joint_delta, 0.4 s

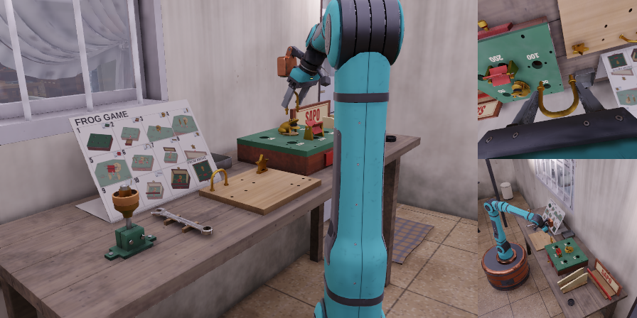R joints -3 -2 98 24 67 -58, 697 122 1028, 28 40 -87, -82 58 0, 69. Base. Camera -660 118 1224, 95 13 -28, 13 -99 -3

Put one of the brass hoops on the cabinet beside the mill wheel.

R500499500500501500490 B602451500
